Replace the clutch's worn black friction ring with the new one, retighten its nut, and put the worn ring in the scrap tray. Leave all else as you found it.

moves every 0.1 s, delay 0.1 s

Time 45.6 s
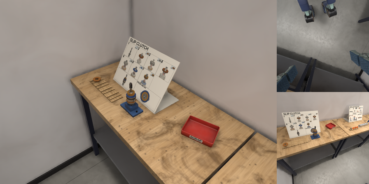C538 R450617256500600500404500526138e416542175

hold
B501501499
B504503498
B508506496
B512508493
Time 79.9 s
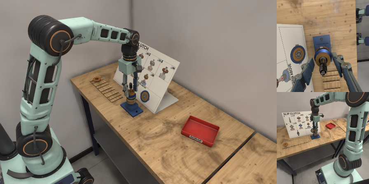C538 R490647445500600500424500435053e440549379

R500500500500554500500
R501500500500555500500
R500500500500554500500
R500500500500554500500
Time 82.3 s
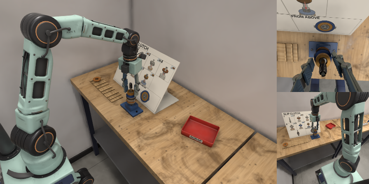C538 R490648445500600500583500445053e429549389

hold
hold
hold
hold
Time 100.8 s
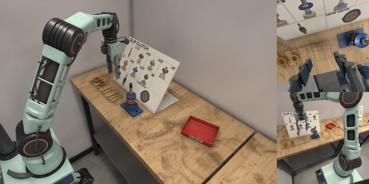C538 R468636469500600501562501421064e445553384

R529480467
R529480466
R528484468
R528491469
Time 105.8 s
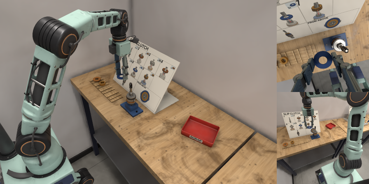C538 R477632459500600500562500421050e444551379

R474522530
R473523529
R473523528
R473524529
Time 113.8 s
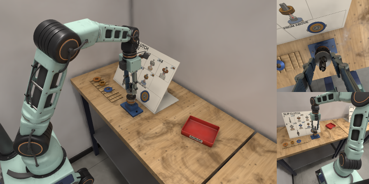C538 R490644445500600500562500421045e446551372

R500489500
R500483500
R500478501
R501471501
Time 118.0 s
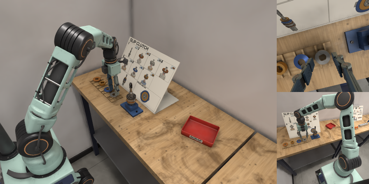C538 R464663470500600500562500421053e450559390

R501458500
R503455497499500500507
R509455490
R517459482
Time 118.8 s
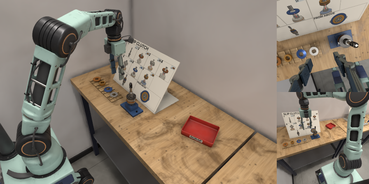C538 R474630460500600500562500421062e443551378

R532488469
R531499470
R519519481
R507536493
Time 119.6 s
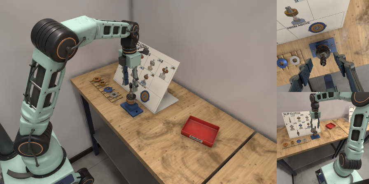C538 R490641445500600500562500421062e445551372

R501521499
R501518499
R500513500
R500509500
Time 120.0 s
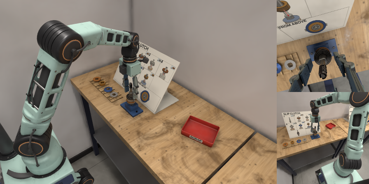C538 R490651445500600500562500421062e448552373

R500504500
hold
hold
R500500500500500500479
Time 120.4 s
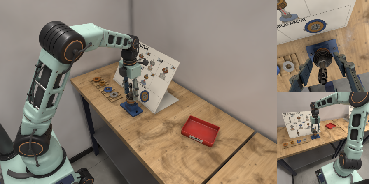C538 R490653445500600500562500421062e449552373

hold
R500501499
hold
hold
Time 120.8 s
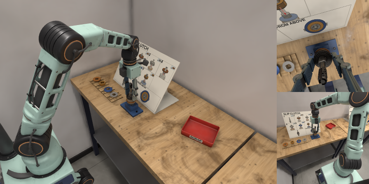C538 R490653445500600500562500421051e449552373

hold
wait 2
R500499500
R501496500
R500493500
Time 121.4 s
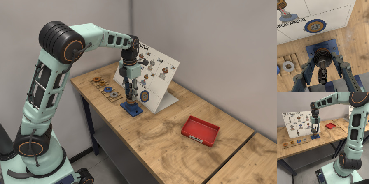C538 R490653445500600500562500421050e449552373

R500491500
R500489500
R500487500
R500487500
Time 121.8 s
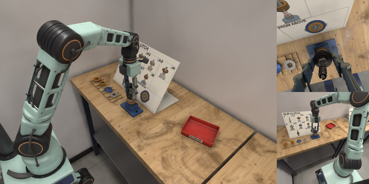C538 R490650445500600500562500421050e448552373

R500488500
R500493500
hold
hold
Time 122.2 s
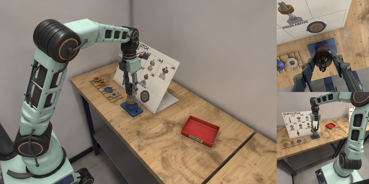C538 R490645445500600500562500421050e446551372

R500495500
R500488500
R500482500
R500477500
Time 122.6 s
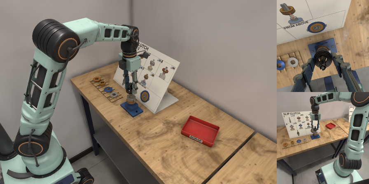C538 R490642445500600500562500421050e445551372

R501471500
R503467499
R510467496
R519471492
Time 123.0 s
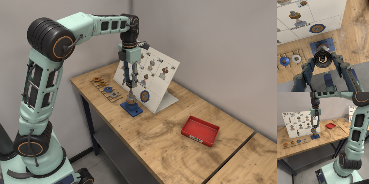C538 R490630445500600500562500421050e443549371

R530489486500502501500
R537507481500505500500e520508494
R541516478500507500500e521509493
R542516477500508500500
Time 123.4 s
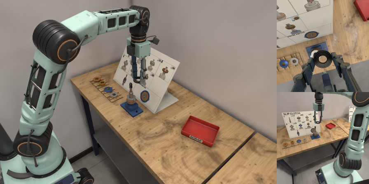C538 R502624439500600500559500419050e448551370

R541516478500508500500
R541517478500508499500
R541517479500508499500
R542517479500508499500
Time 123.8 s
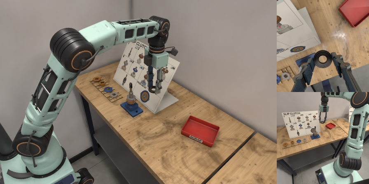C538 R518631430499600500550501413050e457556368

R542517478500507499500
R542516478500507499500
R541515479500508499500
R541515480500508499500
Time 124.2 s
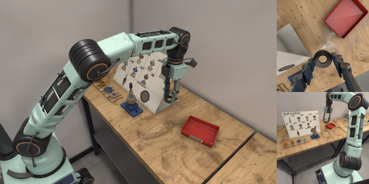C538 R536638421499600500540501408050e468565368

R541515480500506499500
R541515479500505499500
R541515479
R539515481
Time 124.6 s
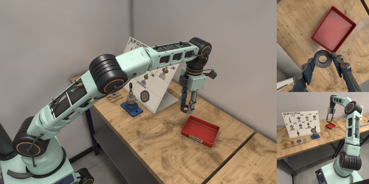C538 R554644412499600501530501405050e479577369

R532522484
R523529487
R512531493
R505531496
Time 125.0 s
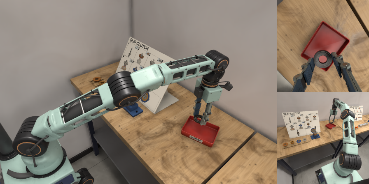C538 R570655404499600501529501404050e489592371

R502528499
R501524500
R500521500
R500517499e503504494
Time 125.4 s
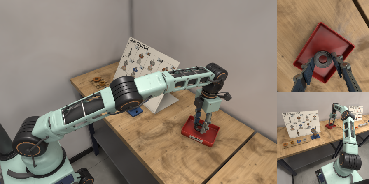C538 R571667403500600500529500404050e490594369

R499512500
R499508501500500500500
R500503501
hold
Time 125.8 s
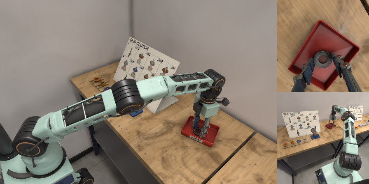C538 R571673403500600500529500404050e491595368

R500500500
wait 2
R500501500
R500502499500500500515
R500502499500500500510
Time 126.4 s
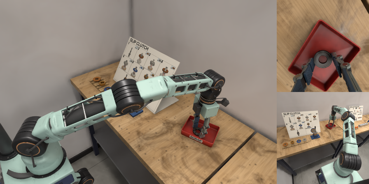C538 R571673403500600500529500404050e491595368

hold
R500501501
hold
hold
R500496500
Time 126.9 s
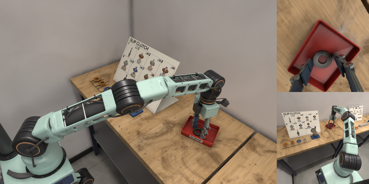C538 R571674403500600500529500404060e491595368

R500490500
R500481500
R500475500
R499470501
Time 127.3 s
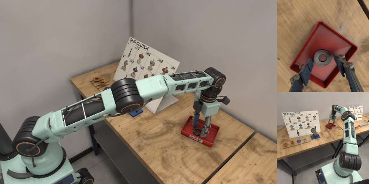C538 R571670403500600500529500404061e490594368

R495467502
R486465506
R475465509
R465471514
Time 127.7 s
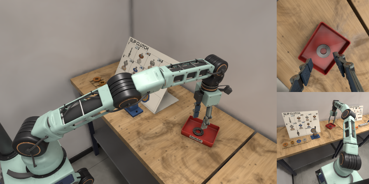C538 R569655404500600500529500404061e488589369

R457475517
R453478518
R451477517
R453478516500499501500
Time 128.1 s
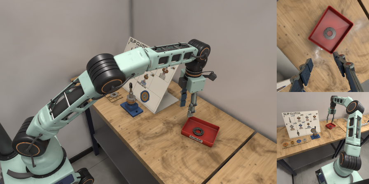C538 R551644411501600500529500404061e475571366

R453478516500497501500
R454479516500495501500
R454478517500494501500
R455478518500493502500
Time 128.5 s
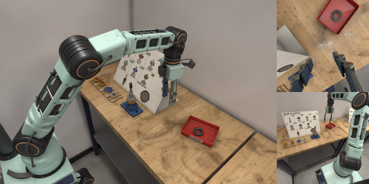C538 R531635417501600500533500405061e460558364

R456478518500492502500
R454479520500492501500
R453482523500493501500
R455488529500493501500
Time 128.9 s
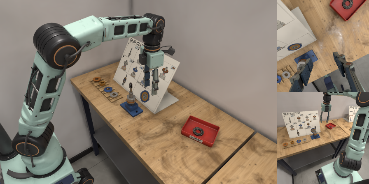C538 R511625425501600500543500410061e447550365

R458494534500493501500
R461499538500492501500
R463500539500492501500
R463501541500493500500
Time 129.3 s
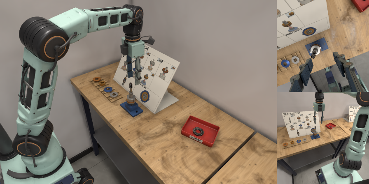C538 R492622439500600500552500415061e440548368

R462502541500493500500
R462505540501494501500
R463509540501496501500
R466514540
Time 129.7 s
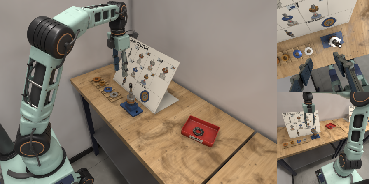C538 R476623457500600499561499421061e442550376

R468519540e511512527
R470520539e509514528
R469521538e505515530
R468521538e502515531
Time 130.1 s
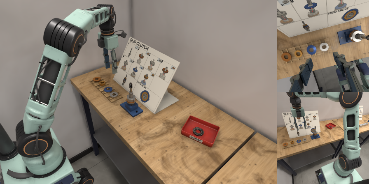C538 R461630474500600499562500421061e446555389

R469521538e500517533
R469520538
R468520539
R470519539
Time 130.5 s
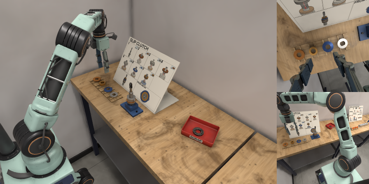C538 R447640491500600499562500421061e446563404

R472521537
R476524532
R481526526
R487528517
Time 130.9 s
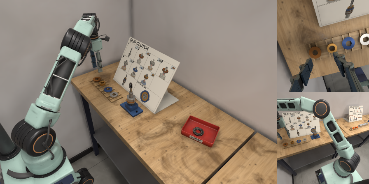C538 R436648505500600499562500421061e441574420

R493531509
R498528504
R500525501
R500521500
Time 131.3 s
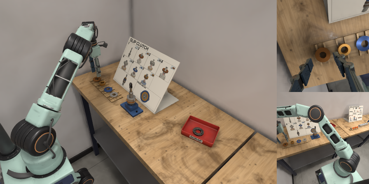C538 R431661512500600500562500421061e440580425

R500518500
R500513500
R500509500
hold
